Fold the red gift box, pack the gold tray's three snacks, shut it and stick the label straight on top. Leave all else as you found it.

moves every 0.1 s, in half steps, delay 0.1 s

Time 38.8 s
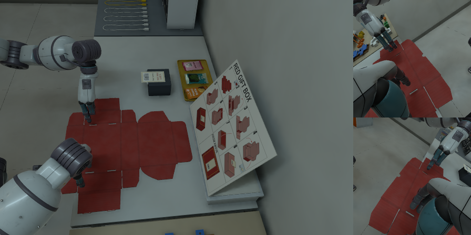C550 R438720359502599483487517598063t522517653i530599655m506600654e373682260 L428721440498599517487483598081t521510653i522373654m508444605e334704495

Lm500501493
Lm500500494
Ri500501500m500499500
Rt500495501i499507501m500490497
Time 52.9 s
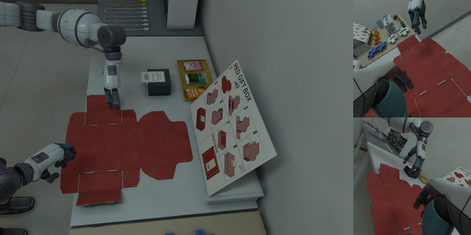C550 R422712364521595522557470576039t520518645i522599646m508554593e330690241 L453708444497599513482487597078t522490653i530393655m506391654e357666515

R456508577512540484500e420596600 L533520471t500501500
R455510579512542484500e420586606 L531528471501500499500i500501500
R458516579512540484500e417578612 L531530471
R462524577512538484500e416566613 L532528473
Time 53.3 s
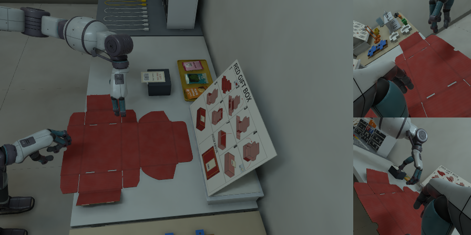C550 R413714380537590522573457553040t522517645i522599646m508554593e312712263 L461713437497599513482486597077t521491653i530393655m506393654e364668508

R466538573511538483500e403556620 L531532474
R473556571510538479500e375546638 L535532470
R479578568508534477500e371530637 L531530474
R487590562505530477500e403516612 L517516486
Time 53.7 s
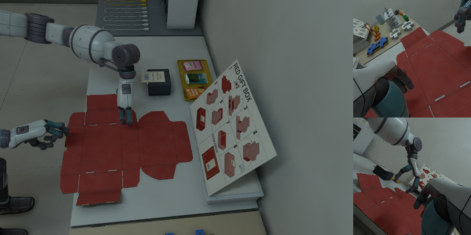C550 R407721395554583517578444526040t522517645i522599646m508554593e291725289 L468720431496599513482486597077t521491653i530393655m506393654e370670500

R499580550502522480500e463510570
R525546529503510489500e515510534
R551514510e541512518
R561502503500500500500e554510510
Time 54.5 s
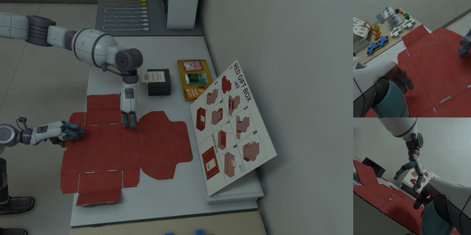C550 R418737406566574510573433512040t522516645i522599646m508554593e292729306 L470722429497599514482486597077t521491653i530393655m506393654e371671497

hold
hold
R504496499499502510500 L501526496
R510488498498502520500 L501550493
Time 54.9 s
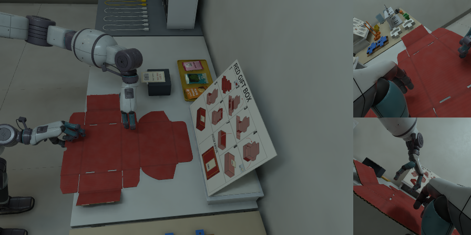C550 R418736406566575510574434512040t522516645i522599646m508554593e293729306 L470722429497599513482486597077t521491653i530393655m506393654e371671497

R510476501498500523500e543506511 L501558493
R509464503496500521500e564502497 L503546497e498510493
R507450501496500518500e578500492 L500528500
R510436501497500514500e567500506
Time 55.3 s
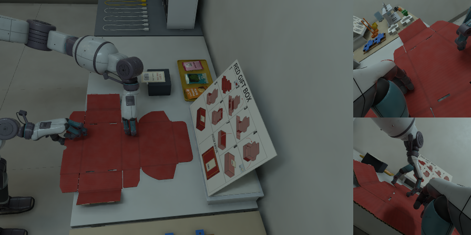C550 R420732406555583508582445512040t522516645i522599646m508554593e301730307 L471731428497599513482487598076t521491653i530395655m506394654e371674495

R520426502497500514500t500501500e568502524
R531416505497500517500e606494522 Li500498500
R541414506496500518500e621488530 Li500497500
R550416506496500518500e610486553
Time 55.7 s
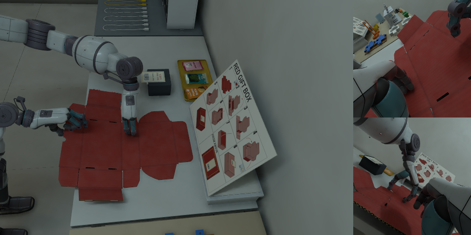C550 R422716406545589507588454513040t522516645i522599646m508554593e318729310 L470731428498599511482489598076t522491653i530395654m506394654e371674495

R557420508498500520500e602484568 Lm500499501
R565424510499500518500t500501499e603478572 Li500496501
R572430511497500517500e607466565
R578440511496500518500e632446530
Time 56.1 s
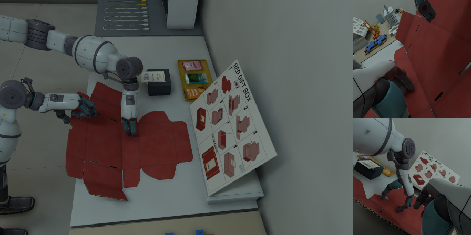C550 R435698408532595505594468515040t522517645i522599646m508554593e347724325 L471731428498599511482489598076t522491653i530395655m506394654e371674495

R584446511497500517500e651424493 L499520501i500496500
R577460507499502516500t501501500e626428485 Li500496500
R513494498500502503500e538476475
R445532491503500489500e454526456 Li500495500
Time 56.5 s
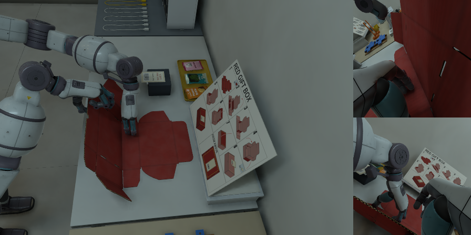C550 R449688410521598503597479515040t522517645i522599646m508554593e369712325 L471731428498599511482489598076t522491653i530395655m506394654e370674495

R415556487504500482500e413548441 Lm499498501
R418564487502500480500e404544435 Li499494500
R429574490502500480500e403536434
R436584491504500482500e404528432 L499516501i500494500
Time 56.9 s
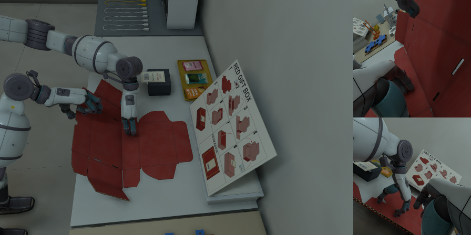C550 R432699408534594505593466514039t523517645i522599646m508554593e350721309 L470731428498599511482489598076t522491653i530395655m506393655e370674495

R446590492503500483500t499500500 L492492506
R455594492503498483500 L480468512506500503500i500494500
R466596495501498484500e424506446 L465458519503500506500i500501500
R473594496501500487500e440500459 L450468526500500508500i500504500m500501499
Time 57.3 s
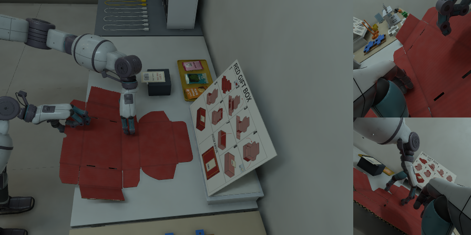C550 R422719406546589507588454513039t522517645i522599646m508554593e331724297 L468727430497599512482487598080t522491653i530389655m505392655e368673500

R484560499 L440486531500500508500
R494522500501500499500 L437494531500500508500
R500504500 L437500528500500508500
L438508524499500507500
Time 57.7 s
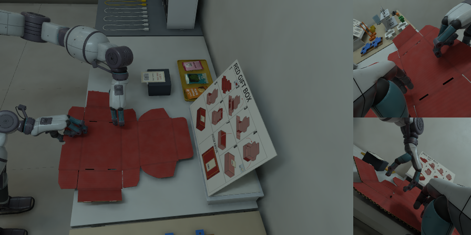C550 R420728406550586507585450513039t522517645i522599646m508554593e326724294 L456723435492599513483486598077t522491653i529393655m505393654e362672507

L449524518
L466542512499500504500
L483550506
L496546501
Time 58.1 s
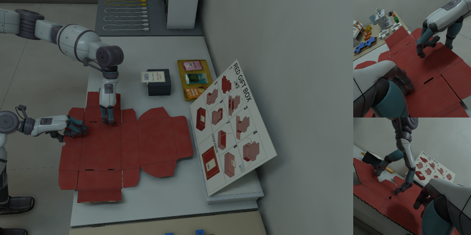C550 R420729406550587507586450513039t522517645i522599646m508554593e326724294 L445728439489599512483486598077t522491653i529393655m505393654e353674513

L499534501i500501500
hold
Li500499500
Lm501497502
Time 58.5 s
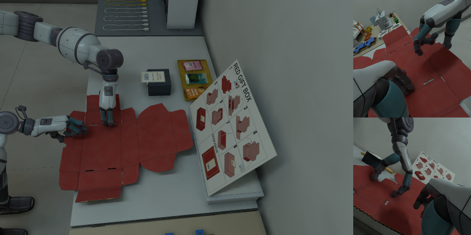C550 R420729405550586507585449513040t522516645i522599646m508554593e326724294 L444731439490599509483489598075t522491653i530394654m505395653e352676512

Lm501496502
R501494501
R503482500500498497500 Li500498500m500495502
R504468499501498493500 Li500498501
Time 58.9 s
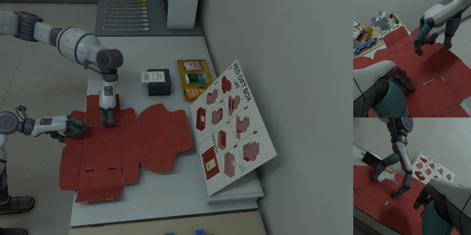C550 R420728406551586507585449513040t522516645i522599646m508554593e326724293 L445731439490599508483490598075t522491653i530394654m506396653e351676513

R511464500500498494500 Li500498501m500494503
R518466504500500497500t500502499
R526468505501500499500t500503499e528498508 Lm500494502
R531474505501500499500e530496507 Li500498500m500493502
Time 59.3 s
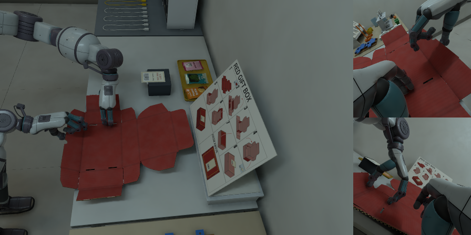C550 R422721406555583508582445513042t522515646i522599646m508554593e330724294 L445731439491599508483491598076t522491653i530394655m506395654e351676513

R534480505500500497500t500504499e527496509
R535482506500500497500e524496509 Lm500493502
R535488506500500497500t501505498e523496508
R538492506501500496500e523496508 Lm500492502
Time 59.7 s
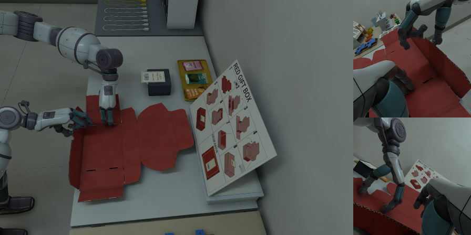C550 R428717407557582509581443514042t521515646i522599646m508554593e333723295 L445731439491599508483490598076t522491653i530393655m506395654e351676513

R538500506
R538506506500500497500
R537508505501500496500 Li500501500m500492502
R533514504501500496500
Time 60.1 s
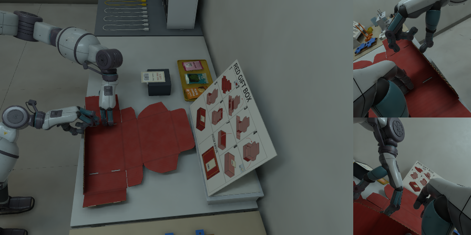C550 R435716408559580509579441513039t521517644i522599646m508554593e338723297 L445731439491599509483490598077t522491653i530391655m506394654e351676513

R527518504 Li500502500m500492502
R523520502500502497500t501502500
R518520501 Li500502500
R516522501500500497500t501501500e504498496 Li500502500
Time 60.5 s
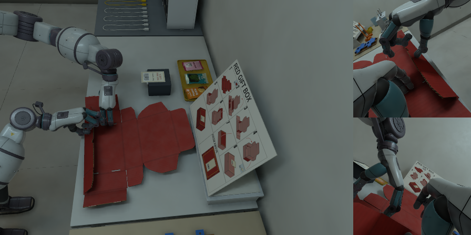C550 R440719409561579509578439512038t522518644i522599646m508554593e339723298 L445731439491599509483490598077t522490653i530392655m506394654e351676513

R514524500 Lm501492502
R514524500t501499501 Lm501492502
R514522500
Rt500497502 Li500499500m501492502
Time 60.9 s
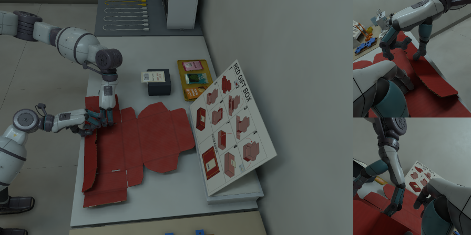C550 R441720409561579510578438513037t522520643i522599646m508554593e339722298 L444731439491599509482490598077t522490653i530394655m505393654e351676513

hold
Rt501496503
Rt501495503
hold
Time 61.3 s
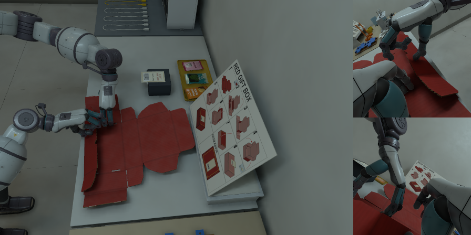C550 R441720409561579509578439513037t522520644i522599646m508554593e340722298 L444731439491599509482490598077t522490653i530394655m505393654e351676513

Rt501494502
Rt501493502
hold
Rt501492502
Lm502493502
hold
Rt501492502 Lm502493503
hold
hold
Rt501491502
Lm501492502
Rt500491501
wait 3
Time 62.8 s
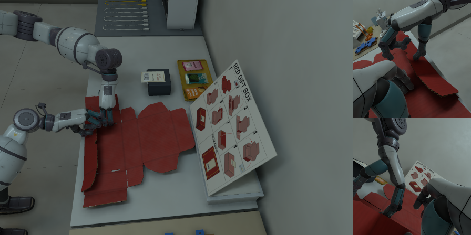C550 R442720409561579509578439513039t522518644i522599646m508554593e340722298 L445731439491599509482490598077t522491653i530393655m506393655e351676513

hold
hold
Rt500493501
hold
hold
Rt500494500 Lm501492501
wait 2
Rt500495501
Li500501500
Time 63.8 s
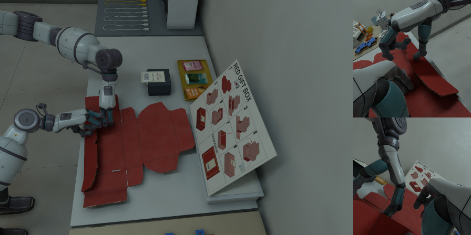C550 R442720409561579510578438513039t522518642i522599646m508554593e340722298 L445731439491599509482490598077t522490653i530393655m506393654e351676513

Rt500496501
hold
Rt500495501 Lm500492502
hold
hold
Rt500494501
hold
hold
Rt500494502
hold
Rt500493501
Rt500493501 Lm501492503
hold
Rt500492501
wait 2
Rt499492501
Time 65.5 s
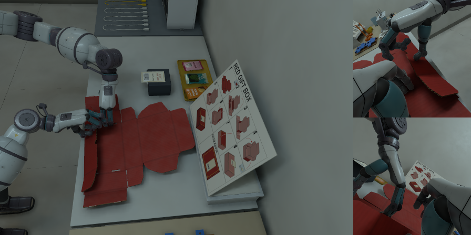C550 R442720409561579510578438513043t521514641i522599646m508554593e340722298 L445731439491599509482490598077t522490653i530394655m506393655e351676513

hold
Rt499492501
Rt500491501 Lm500491502
R507518498t500490501
Rt500493501
Rt501491501
Rt501491501
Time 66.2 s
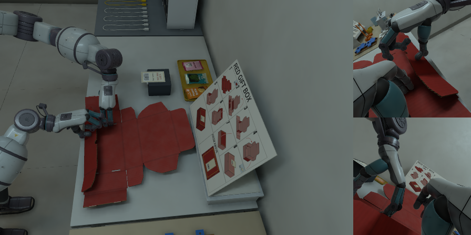C550 R442720409561579509578438513047t520509641i522599646m508554593e340722298 L444731439491599509482490598077t522491653i530394655m506393655e351676513

Rt501495501
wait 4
Lm501491501
hold
R506514500t502497501
R500504497
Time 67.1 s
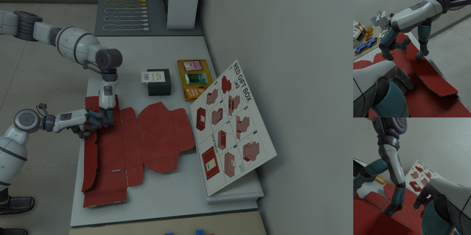C550 R442720409561579509578438513048t520508641i522599646m508554593e340722298 L445731439491599509482490598077t522490653i530394655m506393654e351676513

R491492497500500500500
R477486495500500503500 Li500499500
R463486495500500506500e487502490 Lm500491502
R455490492500500506500e483502489
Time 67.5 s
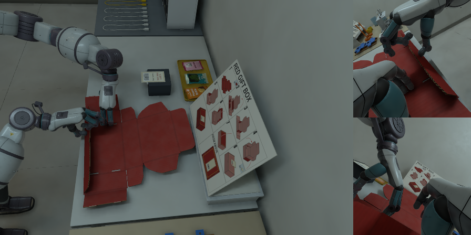C550 R438717408560580509579440513051t522505642i522599646m508554593e339722298 L445731439491599509482490598077t522490653i530394655m506393654e351676513

R456492491499500507500t500497501e480504492
R466484489497500511500t500509502e493502499 Le510496496
R484470488496500516500t500511502e514496508
R514454486496502521500t500511501e543490519
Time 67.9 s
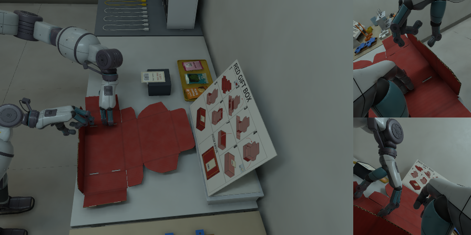C550 R428712406553584509583446514045t522511644i522599646m508554593e337723296 L445731439491599509483490598077t522491653i530394655m506393654e351676513

R535446487496502521500t500505501e563486527 Lm500491503
R528464494496500516500
hold
hold
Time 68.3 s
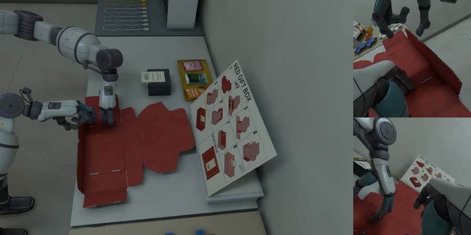C550 R433705404544590506589456515040t522516645i522599646m508554593e345721300 L445731439491599509483490598077t522491653i530393655m506394654e351675513

L497524500
hold
hold
R506504500
R506506500
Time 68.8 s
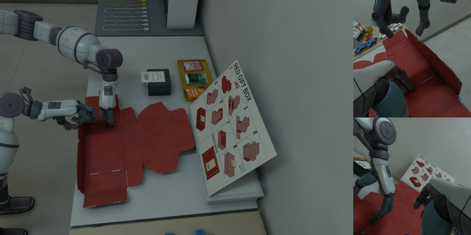C550 R433705404544590506589456514040t522516645i522599646m508554593e346721301 L445731439491599509483490598077t522491653i530393655m506394655e351676513

R506506500 Lm499490502
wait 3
Rt500499501i500502502m500500502
Rt501493505i501511507m499502518
Rt499482508i504521508m498524546
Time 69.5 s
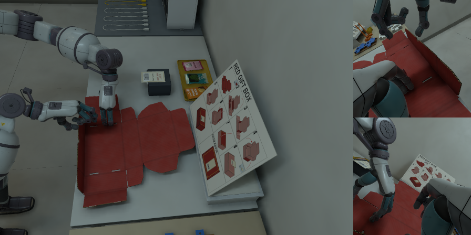C550 R433705404544590506589456514042t522516646i522601648m508554595e346721300 L445731439491599509483490598077t522491653i530393655m506394655e351676513

Rt498476506i505525504m498552555 Lm500489502
Rt494479501i507514501m499563539
Rt501488499i505506500m499547515
Rt502494499i503503500m500525501
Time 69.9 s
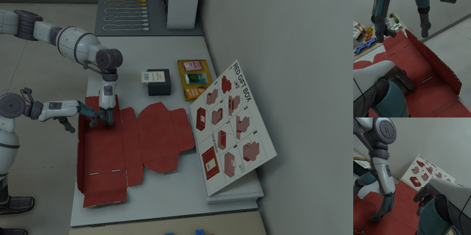C550 R433705404544590506589456514108t519490652i528627654m506610654e346721300 L445731439491599509483490598077t522491653i530393655m506394655e351676513

Rm500514500
Rt500499500m500509500
hold
hold
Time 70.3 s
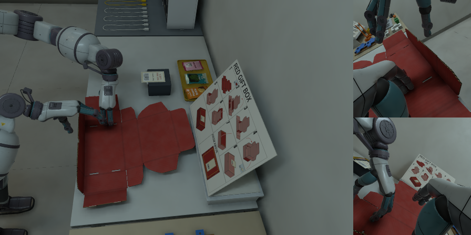C550 R433705404544590506589456514119t521486652i530628654m506630655e346721300 L445731439491599509483490598077t522491653i530393655m506394655e351676513

R538492478500496508500t500506501i500499500m500499500
R573482456499494518500t500509501i500496500m500495500
R588478446499492521500t500512501i500493500m500491500e570458471 Lm500489501
R587480448499492521500t500511500i500494499m500489500e569456469
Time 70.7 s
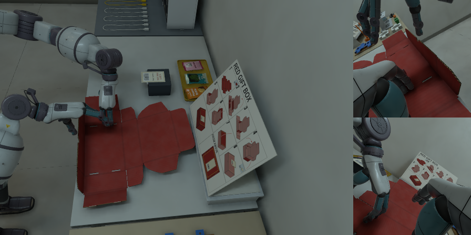C550 R440703399538592507591462517114t522492653i530623656m506629654e351718298 L444731439491599509482490598077t522491653i530393655m506393655e351676513

R585480449498492523500t500511500i500495498m500489500
R585480452498490526500t500511500i500495499m500489500 Lm499489502
R590484453498490526500t500511500i500493500m500489500 Li500501500
R593488453498490528500t500511500i500490500m500489500
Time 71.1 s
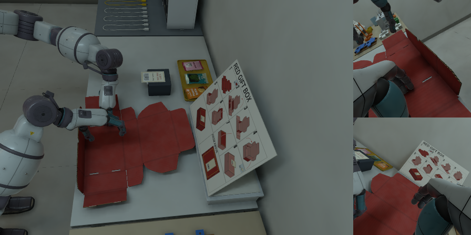C550 R457699388521598507595478524089t522506653i530615655m506615654e366708293 L445731439491599509483490598077t522490653i530393654m506393654e351676513

R593492453498488531500t500511500i500489500m500489500
R593494456498488531500t500509500i500489500m500489500
R594496457496488533500t500502500i500489500m500494500
R595496459496488533500t500501500i500495500m500495500
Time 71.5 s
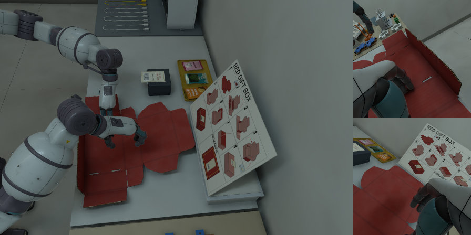C550 R476697378497600505594501533063t522519653i530602655m506601654e382696294 L445731439491599509483490598077t522491653i530393654m506393654e351676513

R596498462498488531500t500502500i500495500m500496500
R596502464498490528500t500498500i500499500m499500500
R596510473498492520500t500506499i500494499m500498499
R594520483499496513500t500501500i500499500m500499500
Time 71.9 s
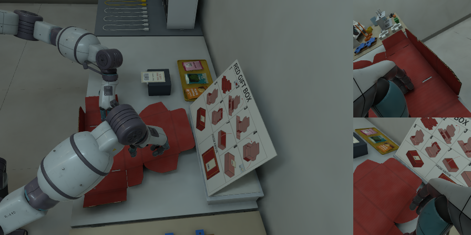C550 R495696370472596501588525541055t522520653i530595655m506595654e399680302 L445731439491599509483490598077t522491653i530393654m506393654e351676513

R592530491t500504500i500498500
R588532496499500499500t500499500i500502500 Lm500489503
R555524500i500501500
R521510501t500499500 Li500501501
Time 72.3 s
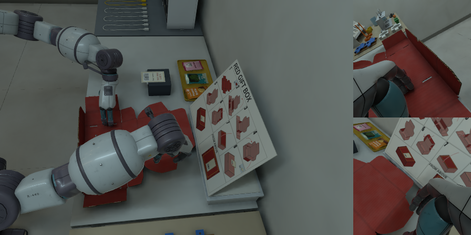C550 R514700368465594500584532544051t522523653i530593654m506595654e410665314 L445731439491599509483490598077t522491653i530393654m506393654e351676513

hold
Li500499500
R503506500 L497524500i500500499
R500506500 L493524499 B502500500
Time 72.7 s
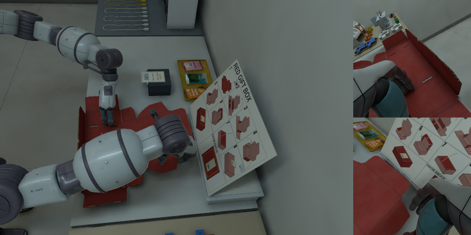C550 R516701368467594500585530543052t522522653i530594654m506594654e410664315 L445731439491599509483490598076t522491653i530394655m506393655e351676513

R493506499 L486524497m500488502 B506500500
R487504499 L482524499 B509500500
R487506499 L482524499 B509500500
R490504499 L486524497 B508500500
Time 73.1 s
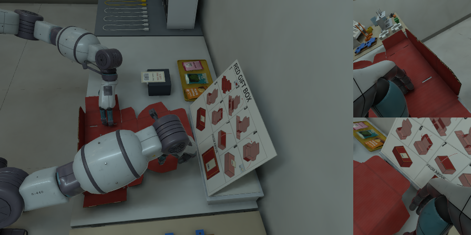C550 R517701368467595499585530543052t522522653i530594654m506594654e412667313 L445731439491599509482490598077t522491653i530394654m506393655e352676515

L490524499
hold
hold
Lm499489502
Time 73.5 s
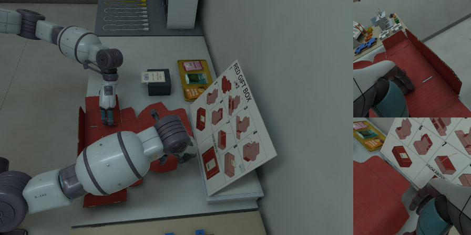C550 R517701368467594499585530543052t522522653i530594654m506594654e412668312 L445731439491599509483490598077t522491653i530394654m506393655e353676516

R503504500 L499524499
hold
hold
hold
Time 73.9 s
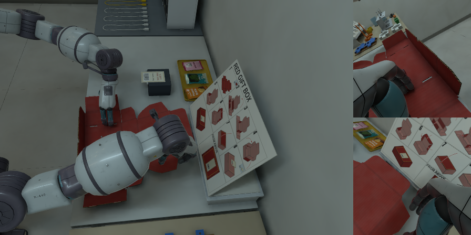C550 R517701368467594499585530543052t522522653i530594654m506594654e412668312 L445731439491599509483490598077t522491653i530394654m506393655e352676516

R510528510500514500500 L503502500500500500500
R519554521500530500500
R520566525499536501500 Lm499493500
R520556522499532501500 Lt500499500m500492498
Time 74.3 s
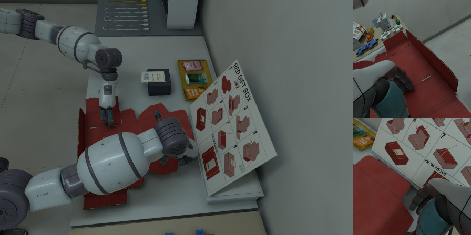C550 R520710371467594505591531527052t522522653i530594654m506594654e411671316 L445731439492599507483491598080t522490653i530394654m506386656e352676516

R512538514500520500500 Lt500494500i500504500m500499498
Lt500488500i500508500m500503499
Lt500485499i500509500m500507499
Lt500506500i500496500m500509500
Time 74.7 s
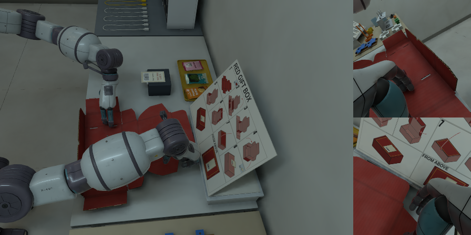C550 R521714373467594509593531519052t522522653i530594654m506594654e411672319 L445731439492599508483490598065t522480653i530401654m506387654e352676516

Lm500508500
Lm500506500
R497502500 Lm500504500
R494502500 Lm500502500
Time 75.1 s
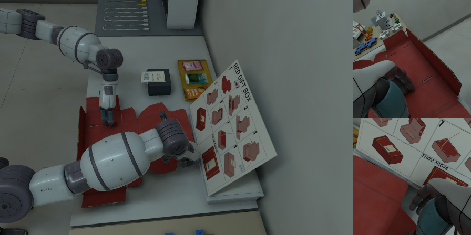C550 R521714373467594508593531519052t522522653i530594654m506594654e411672318 L445731439491599509483490598075t522490653i530394654m506394654e352676516

hold
R500502500 Lm500499500
Lm500498500
hold
R497512500
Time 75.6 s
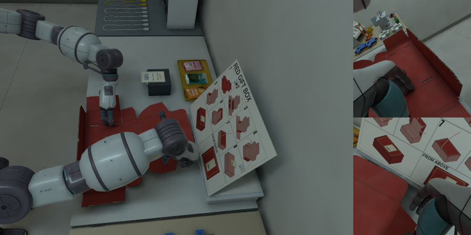C550 R521714373467594508593531519052t522522653i530594654m506594654e411672318 L445731439491599509483490598076t522491653i530394654m506395654e352676516

R493528496
R489538495 Lm500499500
R490538496
R487528499500498500500
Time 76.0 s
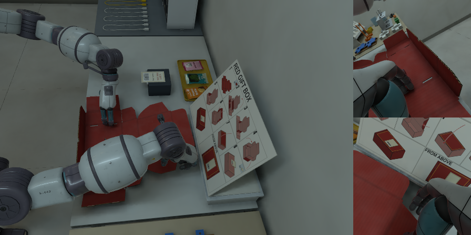C550 R519719373467594508593531519052t522522653i530594654m506594654e409675318 L445731439491599509483490598076t522491653i530394654m506394654e352676516

R482512499500494500500
R477502498500492500500 L496484501501492504500m500498500
R476502496500492500500 L490454504503478508500
R482498496500492500500 L482442513500464511500
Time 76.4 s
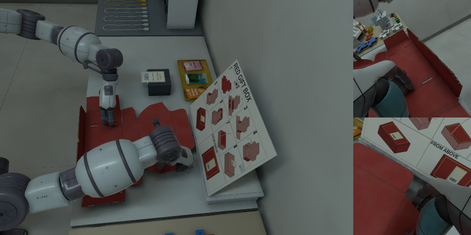C550 R516723372467594507592531523052t522522653i530594654m506594654e406679315 L445730440490599509480489597077t522491653i530394654m506393654e352676516

R490494499500492500500 L469460526495454511500m500501500
R496496499500492500500 L461482532489446512500m500501500
R500494500499490501500 L461490532487444513500
R500492500500490503500 L462492525487444513500
